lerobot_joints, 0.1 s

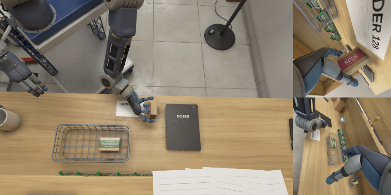R joints 14 1 -28 146 81 24 -115, 492 -288 1025, 0 0 -100, 100 0 0, 81, tips 13 -10 103, 18 89 104, 3 90 105, -11 90 102. L joints -9 71 25 100 29 -73 -102, 795 -36 817, 65 65 -38, -71 71 0, 81, tips 13 11 103, 20 -90 104, 5 -90 105, -9 -34 55. Torso joints 560. Camera 903 -210 1571, -20 25 -95, 70 72 4
{"right_j1.pos": 14.0, "right_j2.pos": 0.7, "right_j3.pos": -28.0, "right_j4.pos": 145.9, "right_j5.pos": 80.8, "right_j6.pos": 24.4, "right_j7.pos": -115.5, "right_grip.pos": 100, "right_thumb_x.pos": 12.5, "right_thumb_y.pos": -10.3, "right_thumb_z.pos": 103.3, "right_index_x.pos": 17.8, "right_index_y.pos": 89.0, "right_index_z.pos": 104.3, "right_middle_x.pos": 3.3, "right_middle_y.pos": 89.6, "right_middle_z.pos": 105.3, "right_ring_x.pos": -10.6, "right_ring_y.pos": 89.9, "right_ring_z.pos": 102.2, "left_j1.pos": -9.2, "left_j2.pos": 71.4, "left_j3.pos": 24.5, "left_j4.pos": 99.7, "left_j5.pos": 29.0, "left_j6.pos": -73.4, "left_j7.pos": -102.4, "left_grip.pos": 100, "left_thumb_x.pos": 13.2, "left_thumb_y.pos": 10.9, "left_thumb_z.pos": 103.1, "left_index_x.pos": 20.2, "left_index_y.pos": -89.6, "left_index_z.pos": 103.8, "left_middle_x.pos": 5.4, "left_middle_y.pos": -90.0, "left_middle_z.pos": 105.0, "left_ring_x.pos": -8.6, "left_ring_y.pos": -33.8, "left_ring_z.pos": 55.3, "t1.pos": 560.2}

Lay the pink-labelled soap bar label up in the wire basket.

{"right_j1.pos": 14.0, "right_j2.pos": 0.7, "right_j3.pos": -28.0, "right_j4.pos": 145.9, "right_j5.pos": 80.8, "right_j6.pos": 24.4, "right_j7.pos": -115.5, "right_grip.pos": 100, "right_thumb_x.pos": 12.5, "right_thumb_y.pos": -10.3, "right_thumb_z.pos": 103.3, "right_index_x.pos": 17.8, "right_index_y.pos": 89.0, "right_index_z.pos": 104.3, "right_middle_x.pos": 3.3, "right_middle_y.pos": 89.6, "right_middle_z.pos": 105.3, "right_ring_x.pos": -10.6, "right_ring_y.pos": 89.9, "right_ring_z.pos": 102.2, "left_j1.pos": -9.2, "left_j2.pos": 71.4, "left_j3.pos": 24.5, "left_j4.pos": 99.7, "left_j5.pos": 29.0, "left_j6.pos": -73.3, "left_j7.pos": -102.4, "left_grip.pos": 100, "left_thumb_x.pos": 12.7, "left_thumb_y.pos": 5.9, "left_thumb_z.pos": 103.6, "left_index_x.pos": 20.2, "left_index_y.pos": -86.1, "left_index_z.pos": 104.3, "left_middle_x.pos": 5.4, "left_middle_y.pos": -87.0, "left_middle_z.pos": 105.0, "left_ring_x.pos": -8.6, "left_ring_y.pos": -34.0, "left_ring_z.pos": 54.9, "t1.pos": 560.2}
